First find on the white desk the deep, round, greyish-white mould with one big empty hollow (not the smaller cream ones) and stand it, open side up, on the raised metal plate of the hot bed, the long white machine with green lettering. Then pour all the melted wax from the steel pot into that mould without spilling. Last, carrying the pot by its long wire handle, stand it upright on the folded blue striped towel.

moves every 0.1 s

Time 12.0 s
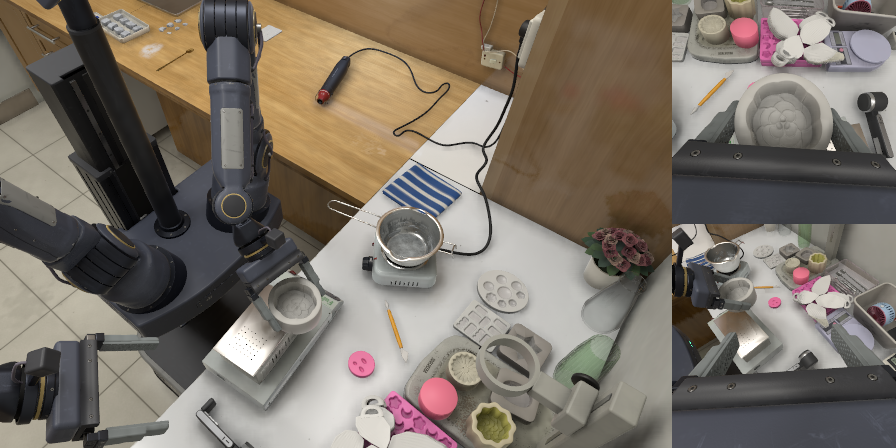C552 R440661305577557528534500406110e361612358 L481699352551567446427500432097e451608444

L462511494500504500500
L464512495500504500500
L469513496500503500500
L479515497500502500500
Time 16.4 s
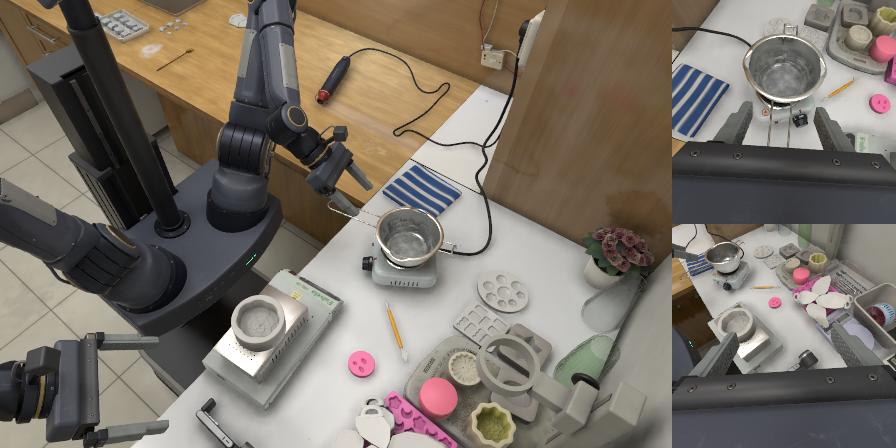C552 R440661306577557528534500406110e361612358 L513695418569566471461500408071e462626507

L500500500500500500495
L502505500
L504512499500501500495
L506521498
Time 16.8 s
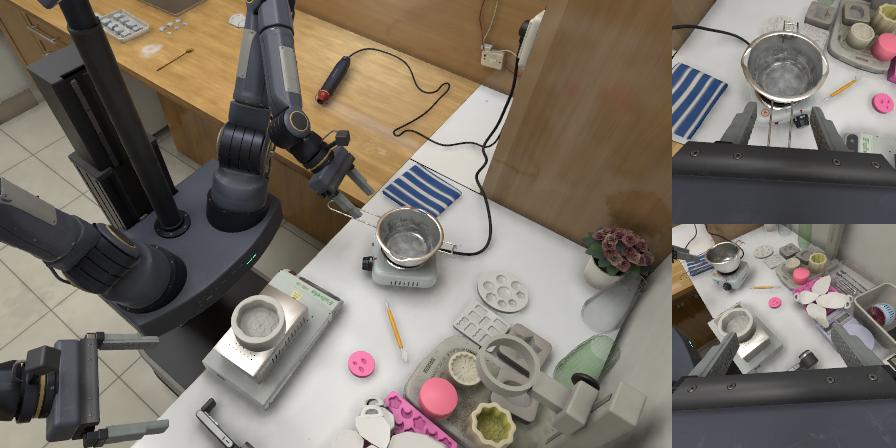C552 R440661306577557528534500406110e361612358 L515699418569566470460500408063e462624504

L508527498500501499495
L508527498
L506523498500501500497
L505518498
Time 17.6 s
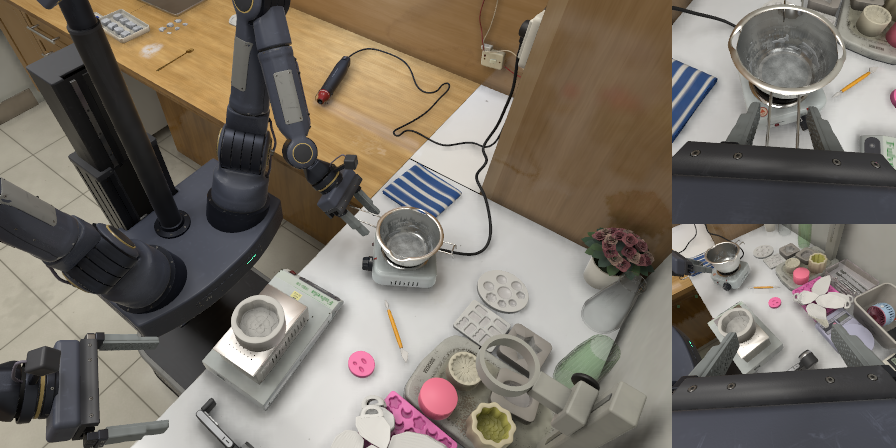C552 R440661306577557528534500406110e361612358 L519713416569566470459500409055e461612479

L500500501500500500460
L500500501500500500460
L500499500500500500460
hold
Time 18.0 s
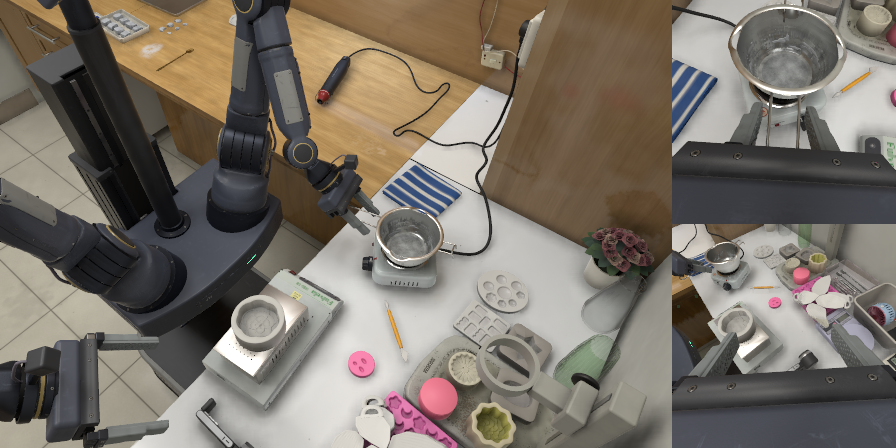C552 R440661306577557528534500406110e361612358 L519712416568566470459500409043e461612479

L499499501500500500460
L499500501500500500465
hold
hold
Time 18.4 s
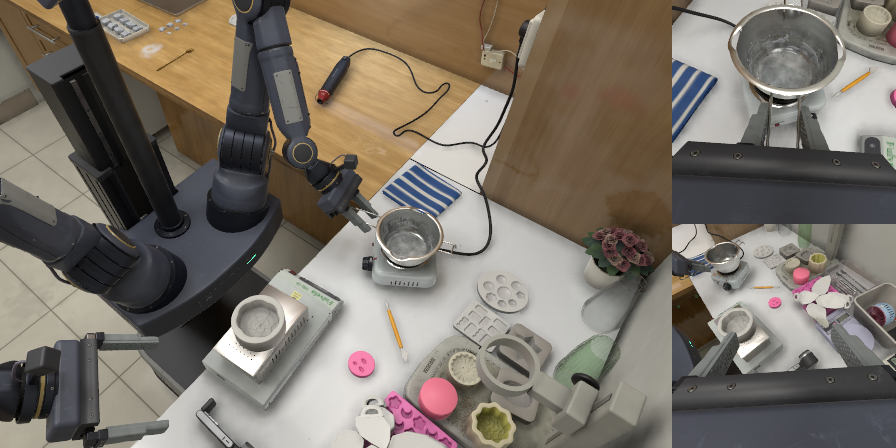C552 R440661306577557528534500406110e361612358 L519712416569566470459500409034e461612479

hold
hold
hold
hold
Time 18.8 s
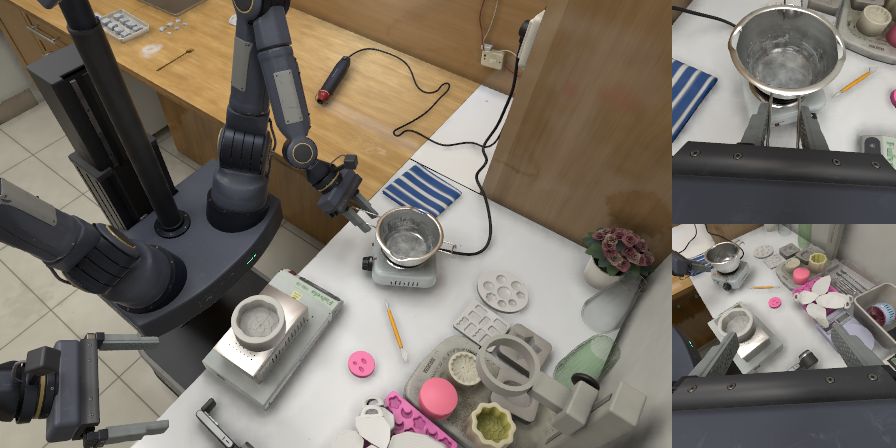C552 R440661306577557528534500406110e361612358 L519713416569566470459500409034e461612479

hold
hold
L500495500
L500488499500501500500
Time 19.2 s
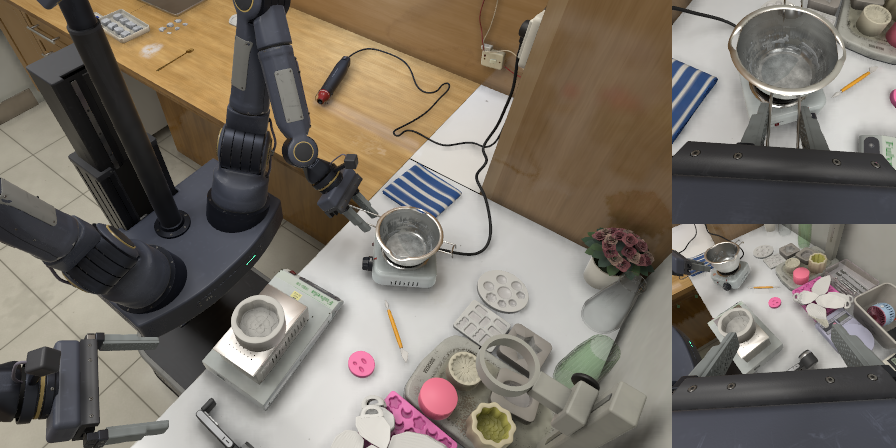C552 R440661305577557528534500406110e361612358 L519711416568567470459500409034e461612480

L500476496499502499500
L498467492499504498500e504520546
L496463483499508498500
L496465474499512499500
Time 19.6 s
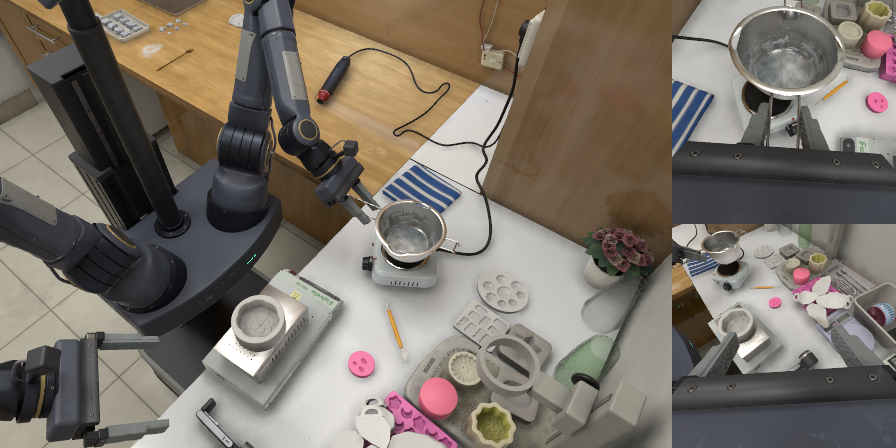C552 R440661306577557528534500406110e361612358 L518698411566566463451500413034e462619496

L495469467499515499500
L493472463499518499500
L489477465499519498500
L486481469499518498500
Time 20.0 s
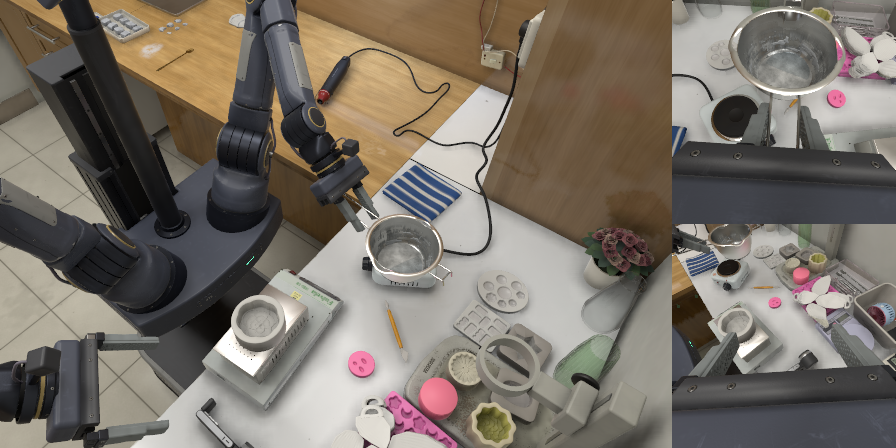C552 R440661306577557528534500406110e361612358 L514687395554565447430500429034e463619496

L483484472500518499500
L481488475500518499500e507500497
L477491478500518497500e508501498
L473493481501518495500e506502499
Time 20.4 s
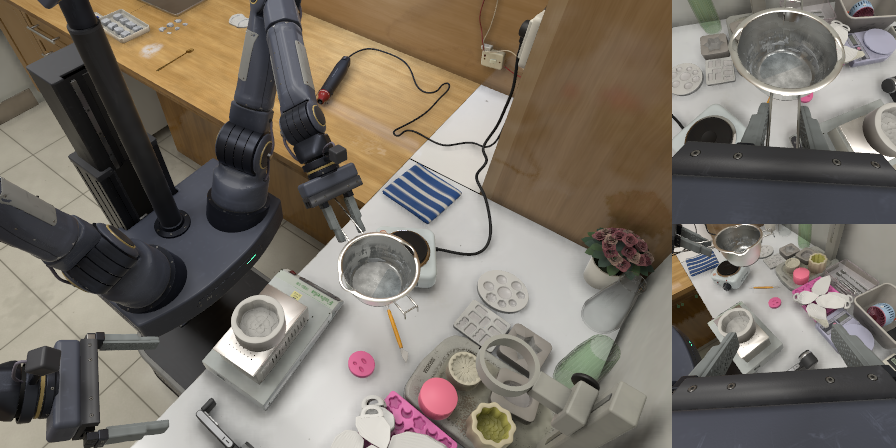C552 R440661306577557528534500406110e361612358 L505683384539565435413503450034e466619495

L471496485502517494500
L469499489502516493500
L467500491502515490500
L469500493503513488500
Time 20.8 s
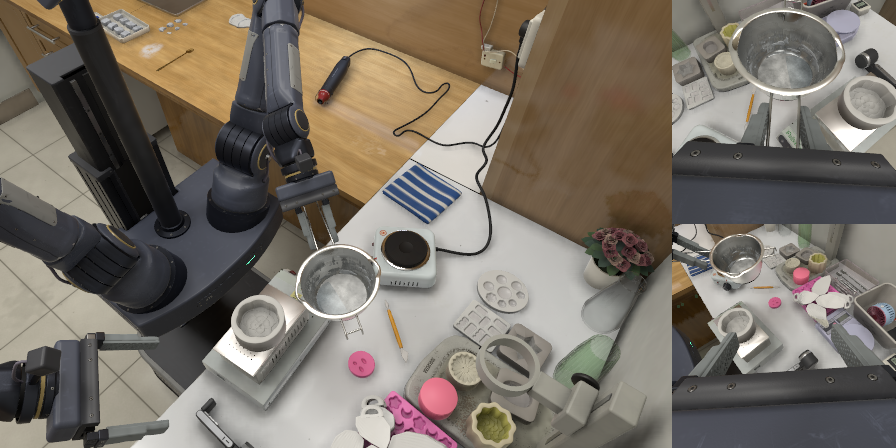C552 R440661306577557528534500406110e361612358 L492683379532564430405516472034e467619494

L473499494504510486500
L477499495503508485500
L483499497503505484500
L487498498503503483500
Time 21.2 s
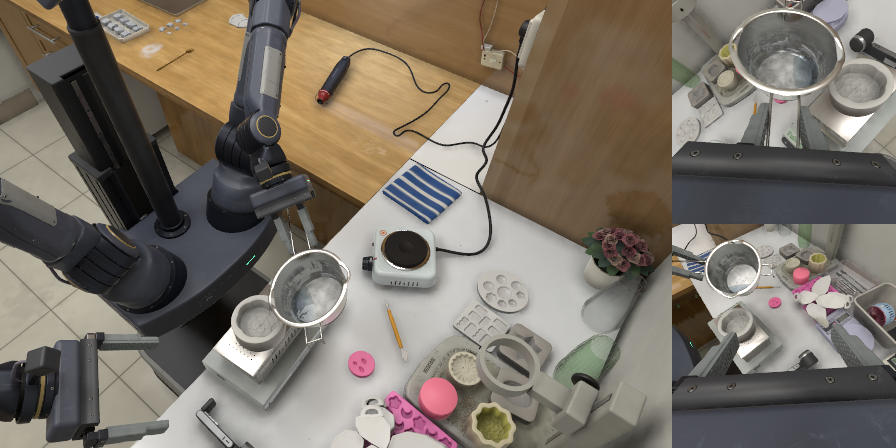C552 R440661306577557528534500406110e361612358 L483683377539560430410539483034e466617490

L490496499502502484500
L492496499502501486500
L495497500501500489500
L498498500500500493500
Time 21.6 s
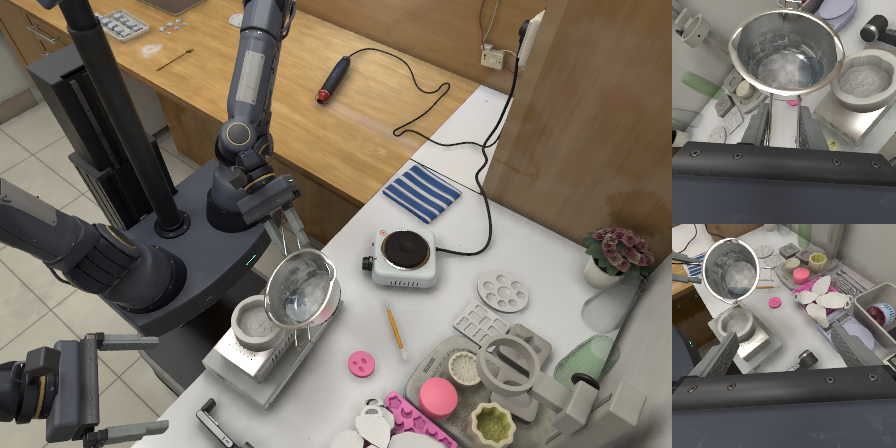C552 R440661305577557528534500406110e361612358 L480682376549554431418556486034e464615485

hold
L499499501
hold
hold
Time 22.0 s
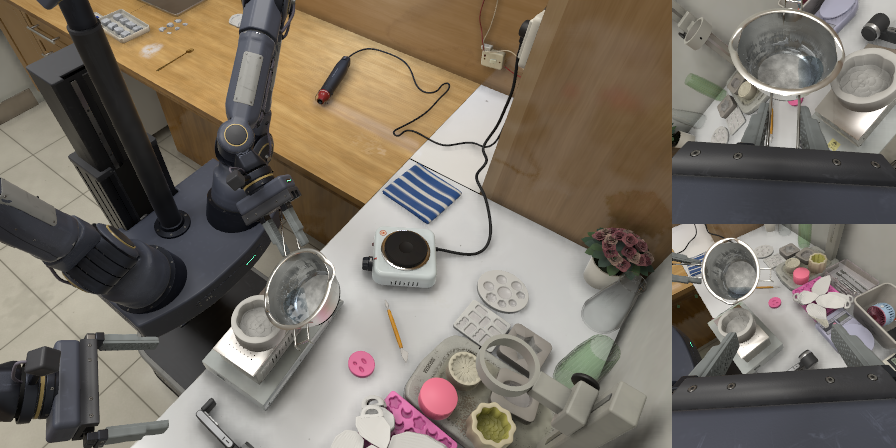C552 R440661305577557528534500406110e361612358 L480682376549553432419557486034e463614485

hold
hold
hold
hold
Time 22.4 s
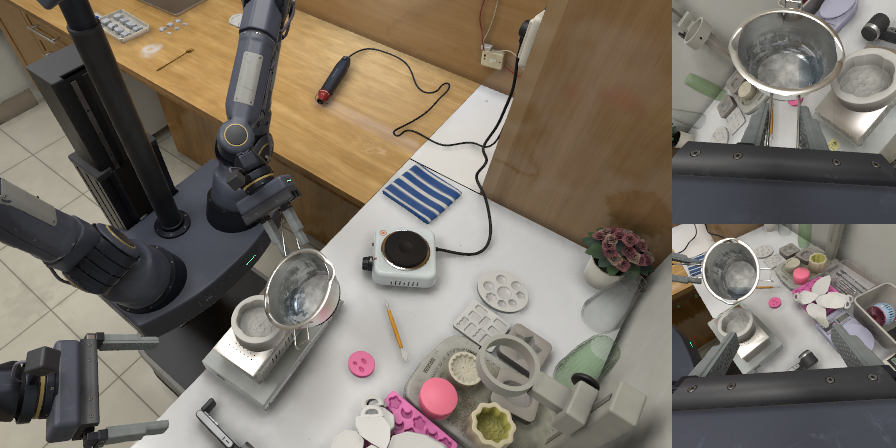C552 R440661305577557528534500406110e361612358 L480682376549554432419557486034e463614485

hold
hold
hold
hold
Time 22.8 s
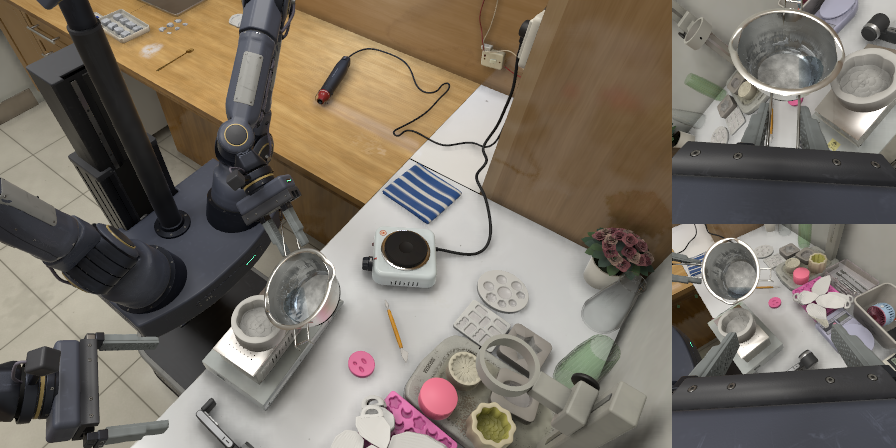C552 R440661305577557528534500406110e361612358 L480682376549554432419557486034e463614485

L498498501500500497500
L496498500500500493500
L494499499500501489500
L491499499501501485500
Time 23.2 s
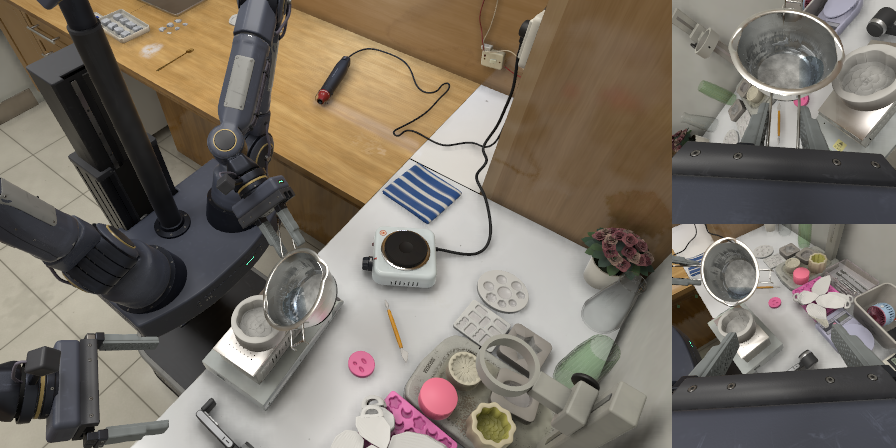C552 R440661305577557528534500406110e361612358 L478682376555548432427567487034e462613482

L489499499502501483500
L489498499502501482500
L489498499502501482500e485492471
L490499499502500483500e484493471
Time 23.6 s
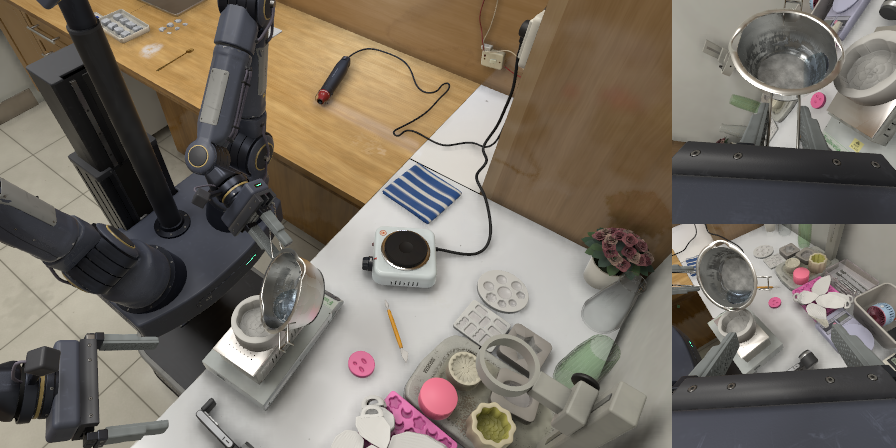C552 R440661305577557528534500406110e361612358 L474681375566534433447584491034e455609471

L491499499502500486500
L492498499502500488500
L493498500501500488500
L493498500501500488500
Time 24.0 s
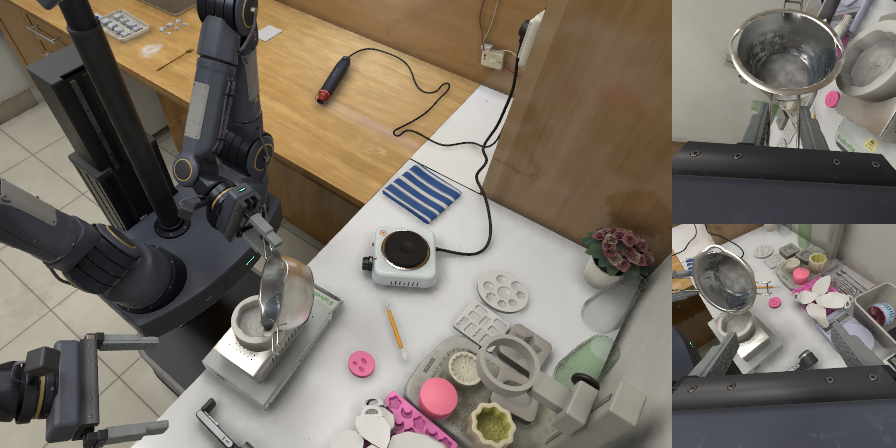C552 R440661305577557528534500406110e361612358 L470681374571523434464593494034e448607461

L493498500501500488500
L493497500501500489500
L493497500502500489500
L492497500502500489500
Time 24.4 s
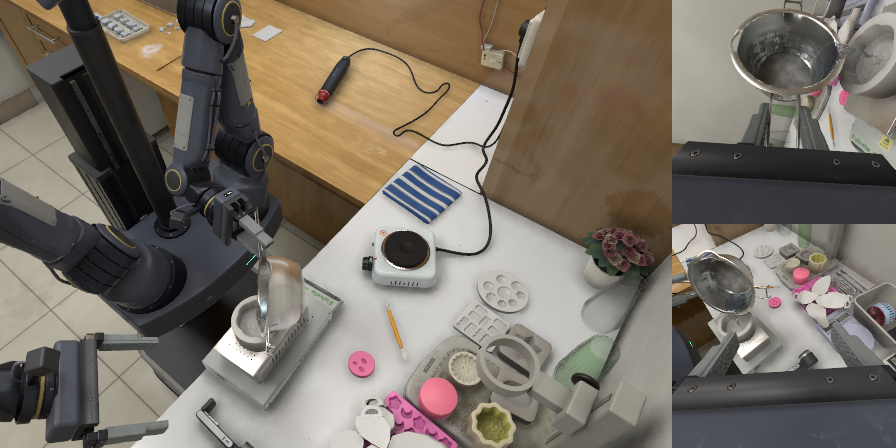C552 R440661305577557528534500406110e361612358 L467680374574513435480598497034e442607453

L492498500501500488500
L492498499501500488500
L492497499501500488500
L492497500501500489500
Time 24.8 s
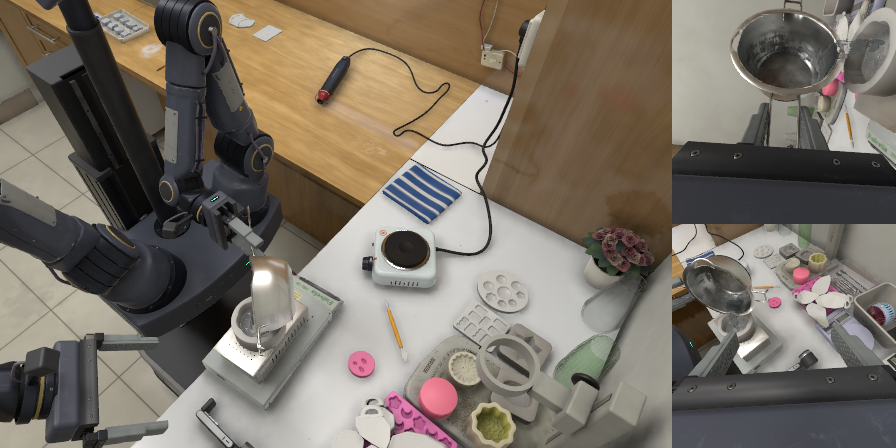C552 R440661305577557528534500406110e361612358 L464680373576502435497600499034e433609446

L492498500502500489500
L492499500502500489500
L492499500501500489500
L492499499501500488500
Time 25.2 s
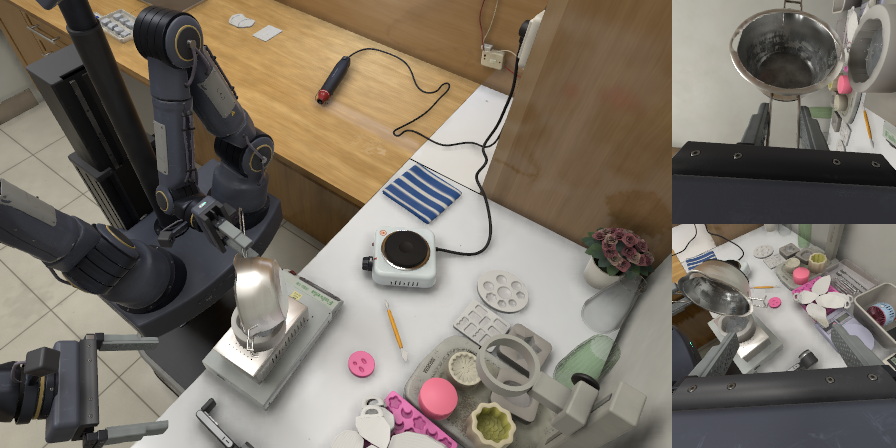C552 R440661305577557528534500406110e361612358 L460679373575491435514599503034e425611439

L492499499501500488500
L492499500501500489500e485508485
L493499501501500491500e493506486
L496500501501500493500e496505487
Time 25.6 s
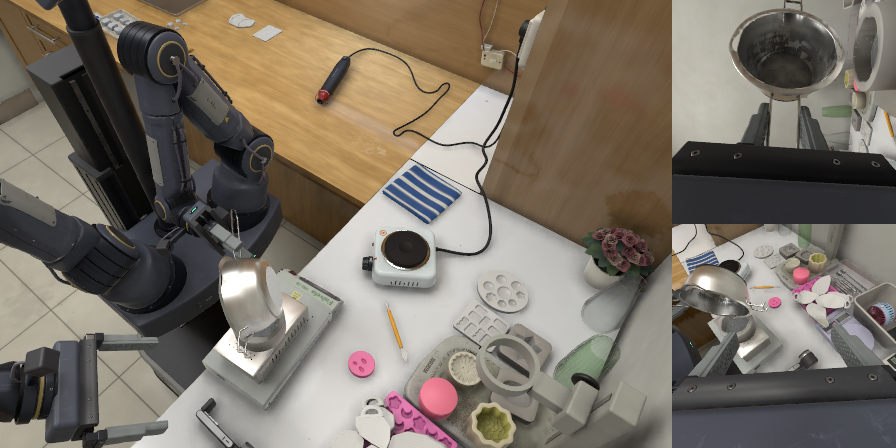C552 R440661305577557528534500406110e361612358 L457679372573482434529596505034e419615433

L498500500e498502493
Le499501497
hold
hold
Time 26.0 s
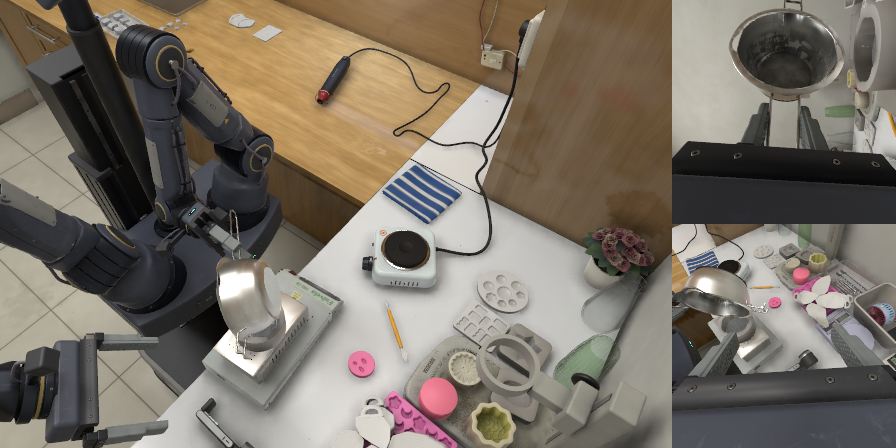C552 R440661305577557528534500406110e361612358 L456679372573481434530595506034e419615431

hold
hold
hold
hold
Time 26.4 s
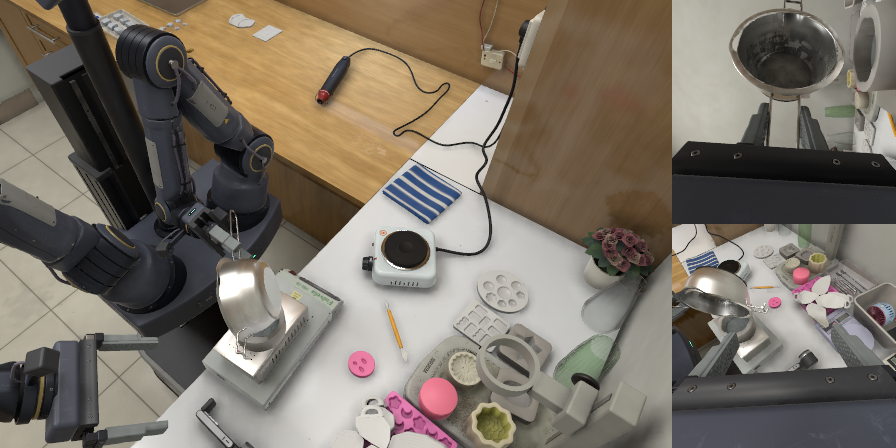C552 R440661305577557528534500406110e361612358 L456679372573481434530595506034e419615431

hold
hold
hold
L501498502
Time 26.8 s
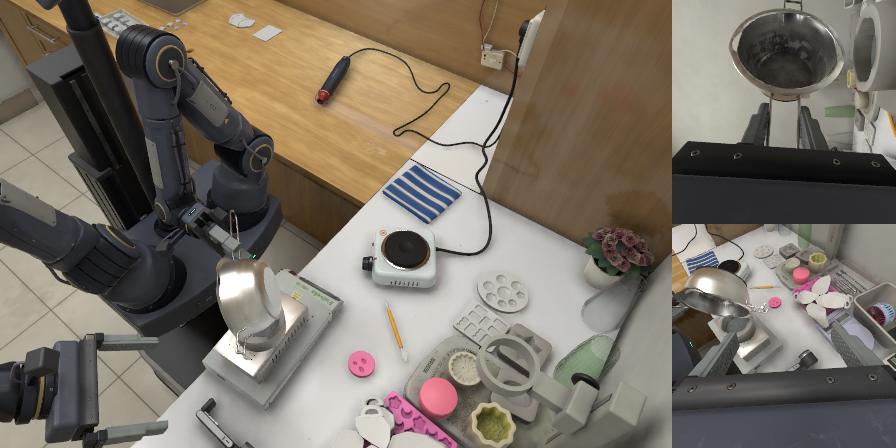C552 R440661305577557528534500406110e361612358 L456679372573481434530595506034e419615431

hold
hold
hold
L502499502499500502500
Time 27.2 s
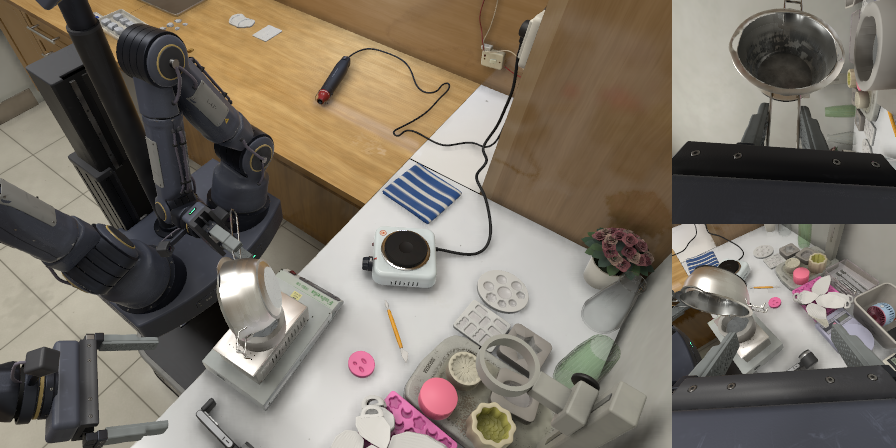C552 R440661305577557528534500406110e361612358 L457679372573481434530595506034e419615431

L505499502498500505500
L509499503497500510500
L511499503497500514500
L513500504497500517500
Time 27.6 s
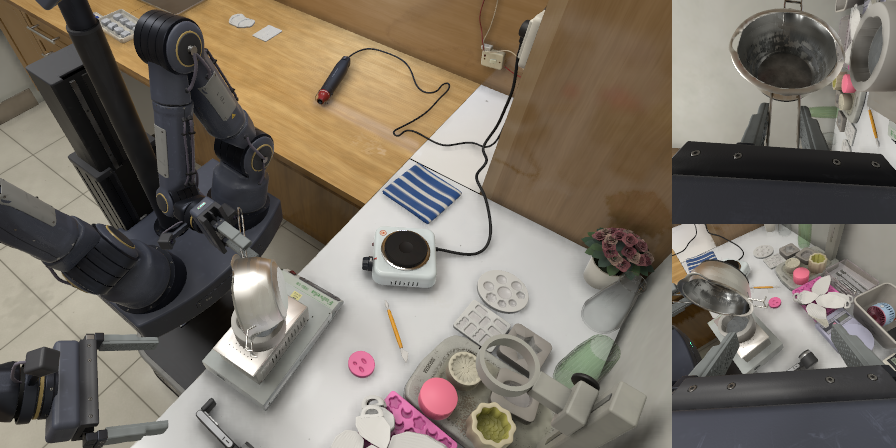C552 R440661305577557528534500406110e361612358 L461679373575492435513599503034e426612436

L513500504496500518500
L514500504496500519500
L514501503496500519500
L513502503496500518500
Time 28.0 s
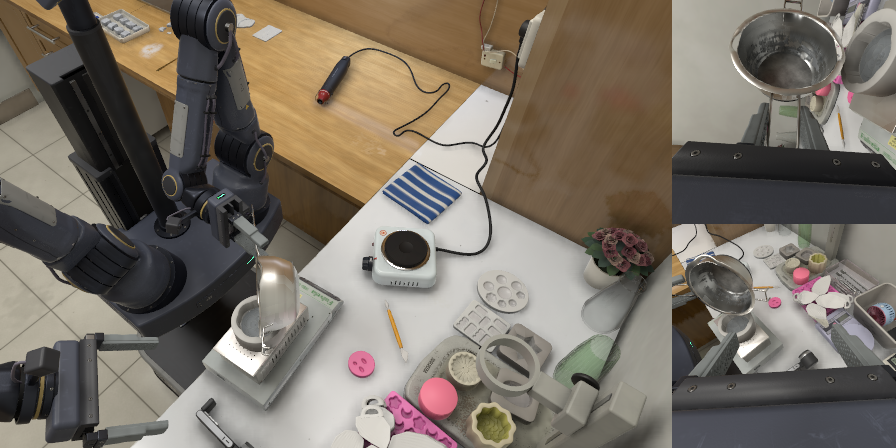C552 R440661305577557528534500406110e361612358 L467680374575511434484599498034e440608448

L512501504496500518500
L512498504496500518500
L512496504496500518500
L512495505495499518500
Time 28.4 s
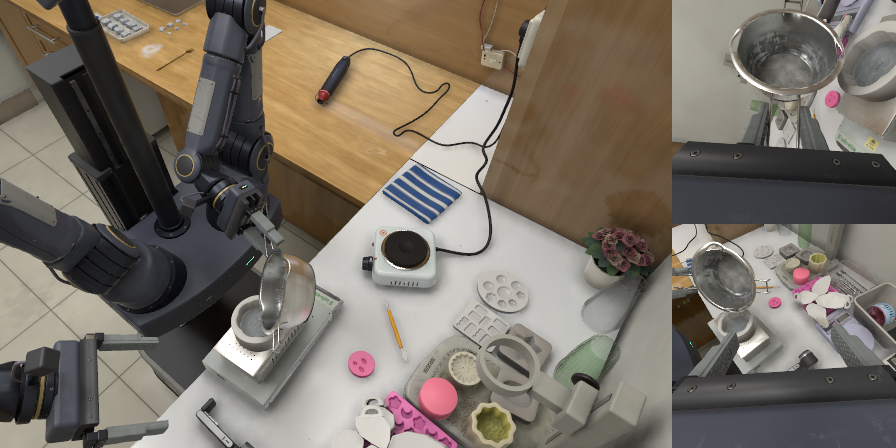C552 R440661305577557528534500406110e361612358 L472680375569528434457590493034e452608463

L513494508495499518500
L518495518495497518500
L523497529495495517500
L526498536494494517500
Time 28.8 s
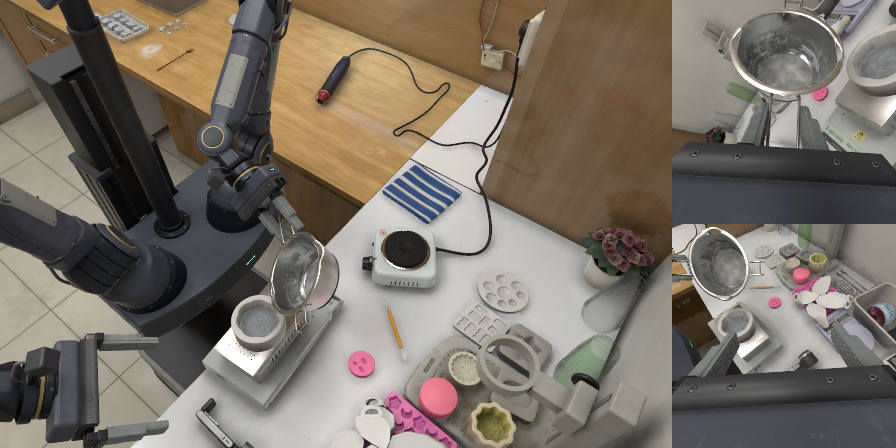C552 R440661305577557528534500406110e361612358 L480678384563542435435574484034e462614484

L528499541494493517500
L527499542494493516500e517545564
L527500542494492516500e513551560
L527501541494491515500e506552552
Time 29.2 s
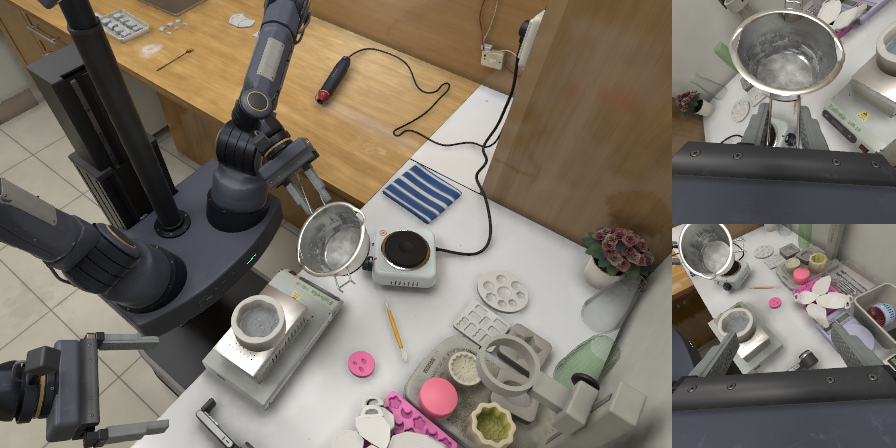C552 R440661306577557528534500406110e361612358 L492679402558552437421554471034e470633512

L526502540494491515500e498552545
L524504538493490514500e493548538
L523506536492489514500e488544530
L521507534492488512500e484538524
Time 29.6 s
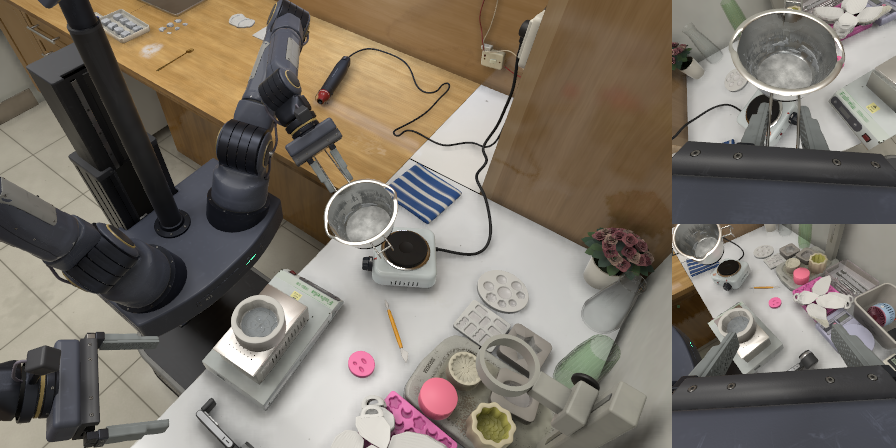C552 R440661306577557528534500406110e361612358 L503681418555558440417532454034e467654529

L520509533492487512500e482534519
L519510532492486511500e481530516
L519510531492486510500
L519511532493486509500
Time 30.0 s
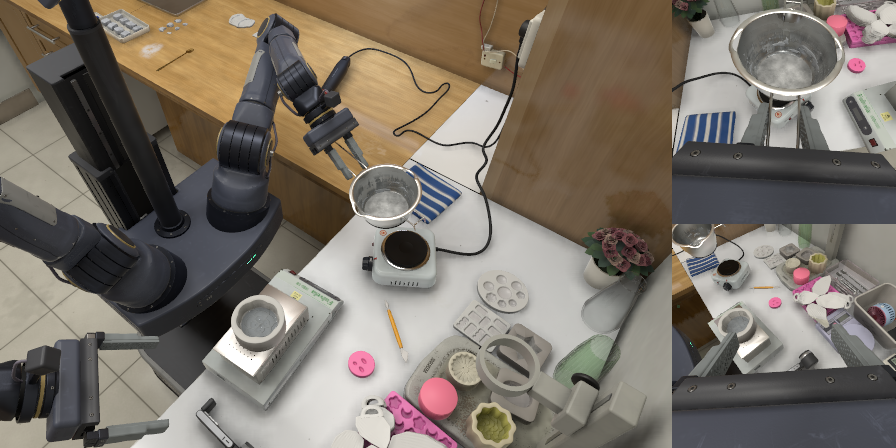C552 R440661306577557528534500406110e361612358 L512686432557561445425511435034e459668537

L520513534494485508500
L521515535495483506500e476515506
L522516536496482504500e477510503
L522517536497482502500e478505501
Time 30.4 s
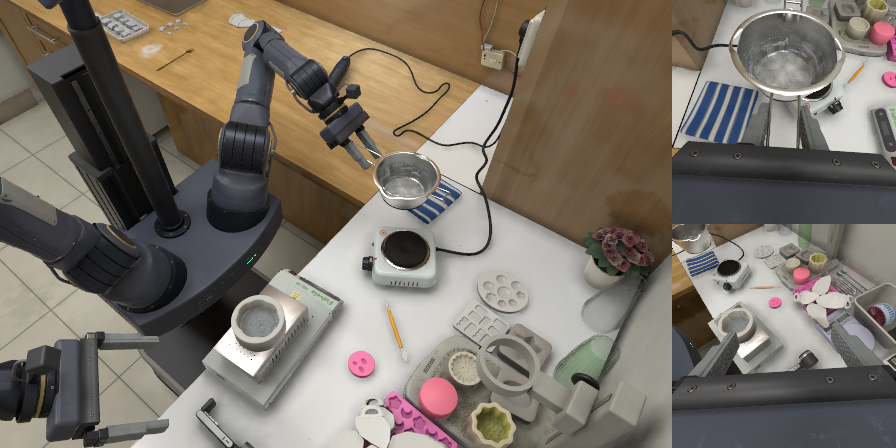C552 R440660306577557528534500406110e361612358 L521693448564563456443500418034e448674540

L522519537499481501500e480500500
L521523535500482500500e485498498
L520528532500483499500e491500499
L518531527500485499500e499505500
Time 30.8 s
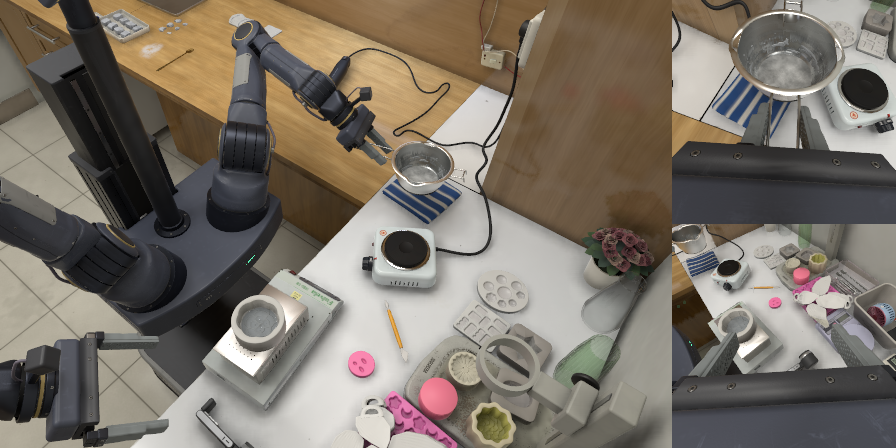C552 R440660306577557528534500406110e361612358 L530705463573563474467499406034e441674540

L515533521500488499500e505511501
L512532516500491499500e508517502
L510530513500493499500e509520502
L506526508500495500500e509518501
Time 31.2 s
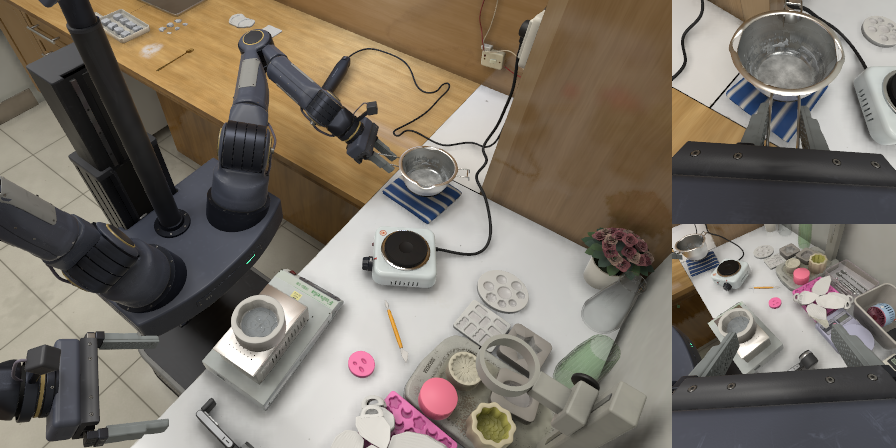C552 R440660306577557528534500406110e361612358 L535719470576563484480499402034e444681541

L503521504500497500500e504508501
L500514501e502501499
L499510500e501500499
L499505499e500500500
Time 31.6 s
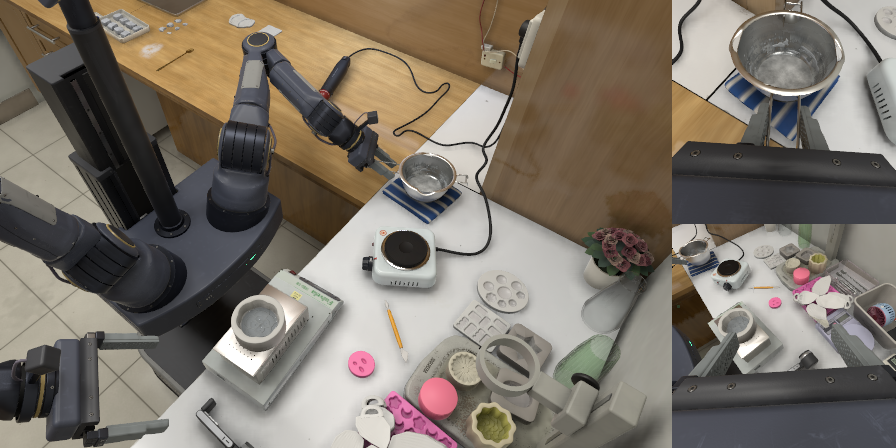C552 R440660306577557528534500406110e361612358 L536725470576563486482500402034e445683541

hold
hold
hold
L500501500500501501534
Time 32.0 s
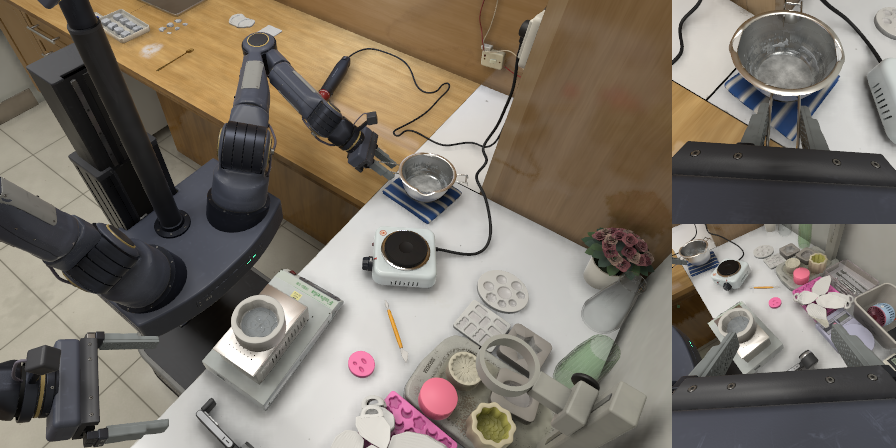C552 R440660306577557528534500406110e361612358 L536725470577563486482500402034e445683541

hold
L500501500500500501500
hold
L500500499
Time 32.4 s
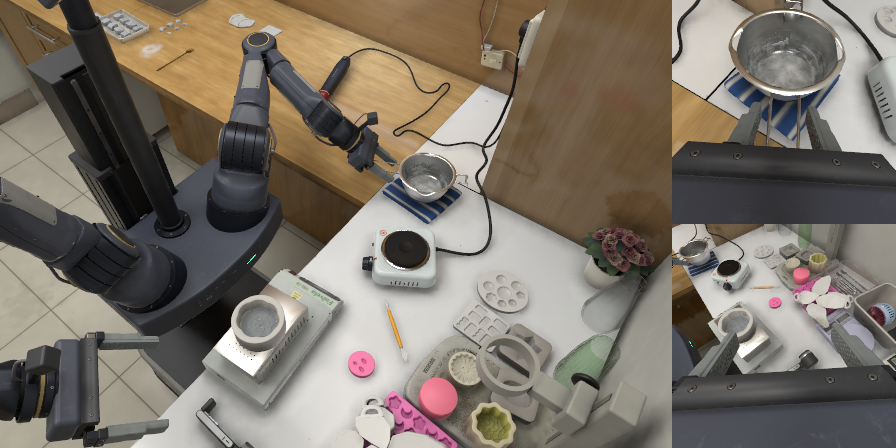C552 R440661306577557528534500406110e361612358 L536725470576563486481500402060e445682541

hold
hold
hold
L499499500
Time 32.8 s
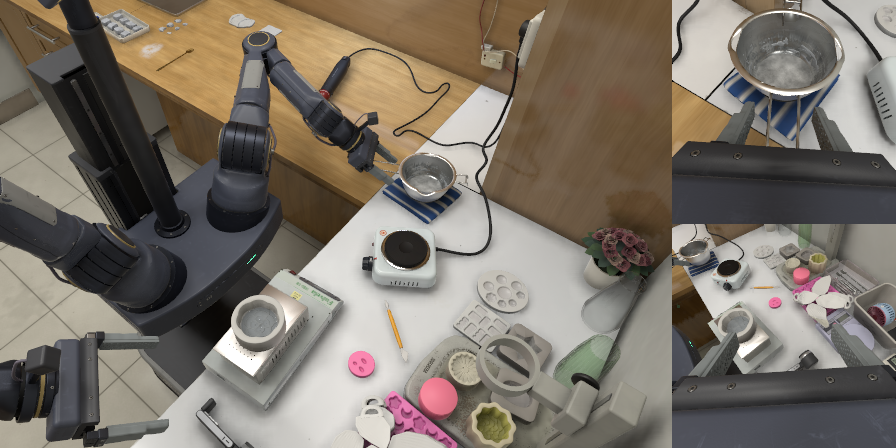C552 R440660306577557528534500406110e361612358 L536725470576563485481500402068e445682541

L497494501
L495487502500500500508
L492476502
L488468502500500500521e478476495
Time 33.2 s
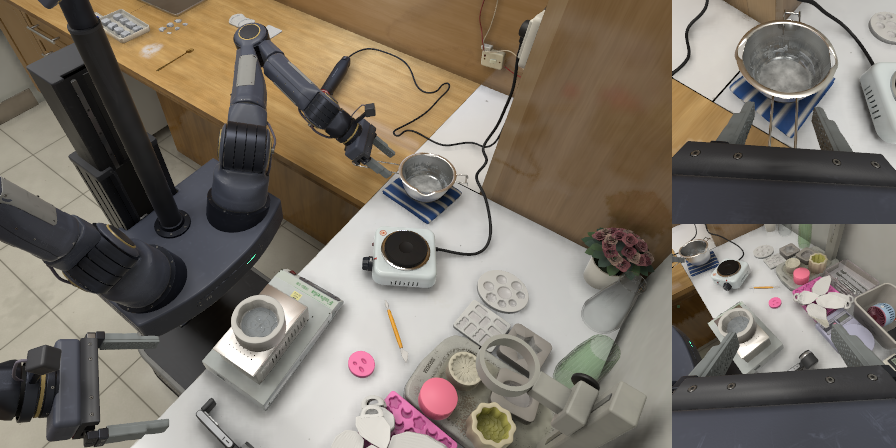C552 R440660306577557528534500406110e361612358 L533718471576564486481500402069e441676540

L485464503
L484462503500500499528
L484462503e470485491
L485464503500500500507e476494494
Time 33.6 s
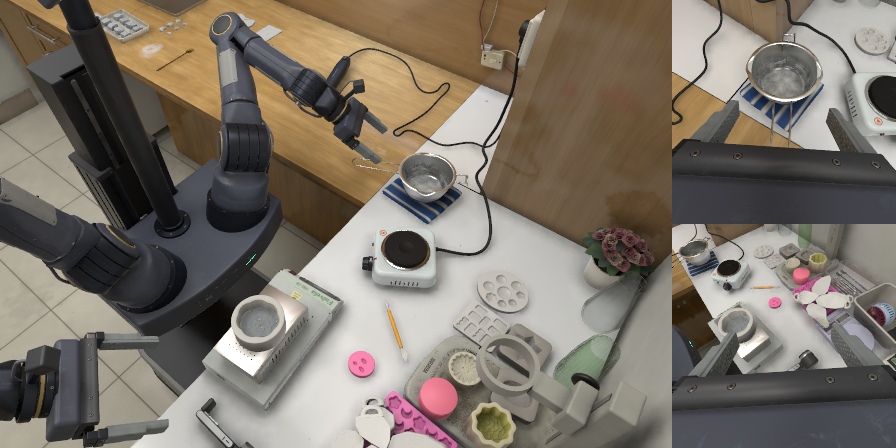C552 R440661306577557528534500406110e361612358 L526701472576563486482500402110e428667537

L489473502
L493483501
hold
L500498501
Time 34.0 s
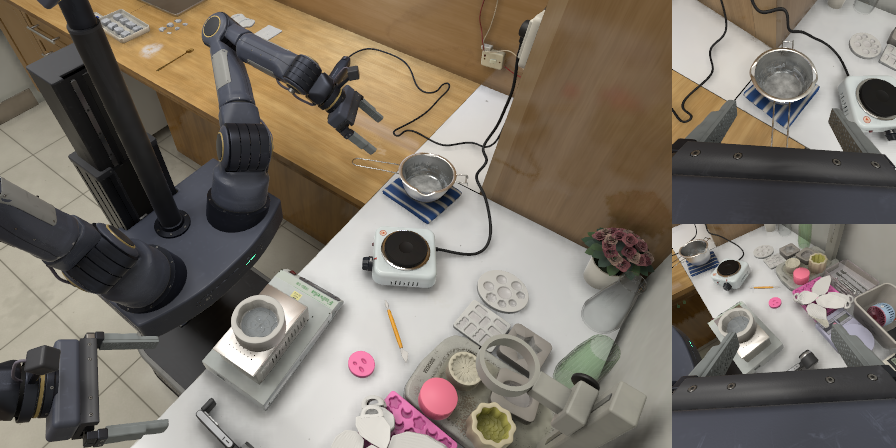C552 R440660306577557528534500406110e361612358 L524695472576563486482500402110e424666535

hold
hold
hold
hold
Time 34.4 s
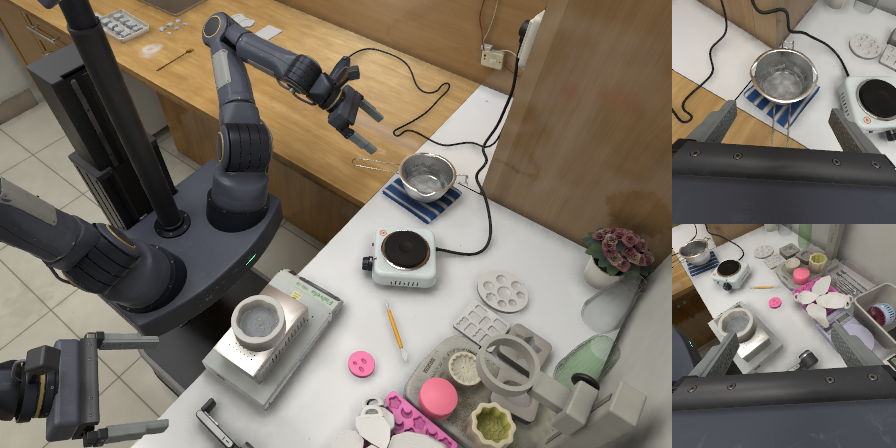C552 R440660306577557528534500406110e361612358 L524695473576563486482500402110e424666536

L499500499
hold
hold
hold
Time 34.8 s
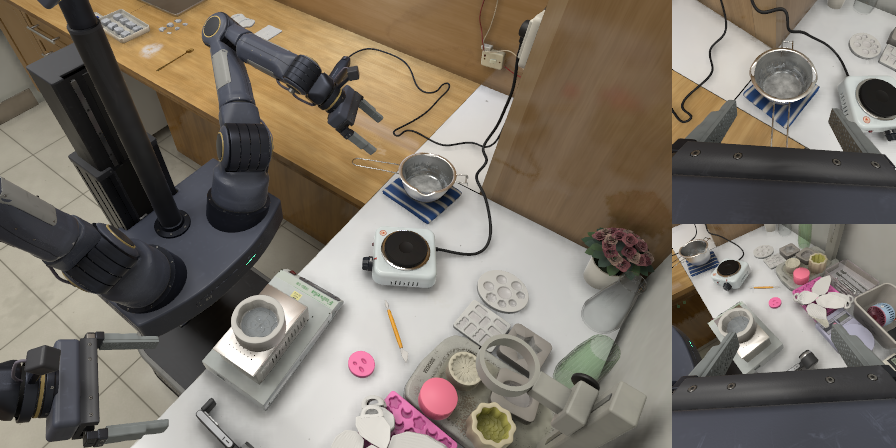C552 R440660306577557528534500406110e361612358 L523695472576563486482500402110e424666535

hold
hold
hold
hold
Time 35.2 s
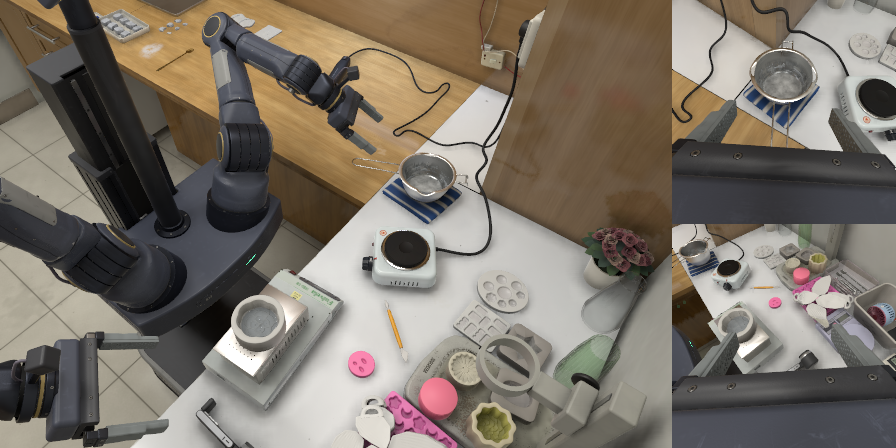C552 R440660306577557528534500406110e361612358 L523695472576563486482500402110e424666535

hold
hold
hold
hold
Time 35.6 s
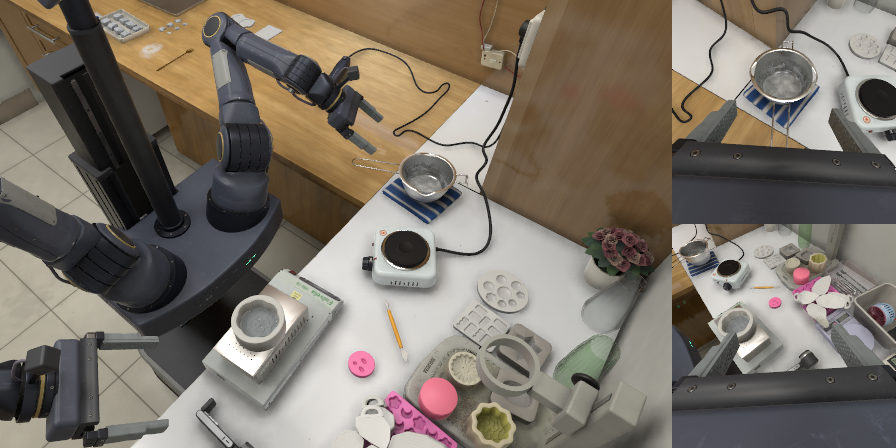C552 R440660306577557528534500406110e361612358 L523695472576563486482500402110e424666535

hold
hold
hold
hold
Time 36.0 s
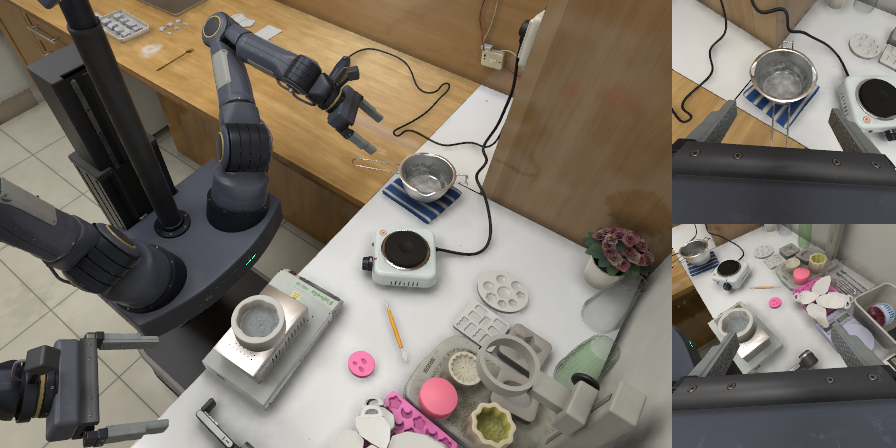C552 R440660306577557528534500406110e361612358 L523695472576563486482500402110e424666535

done
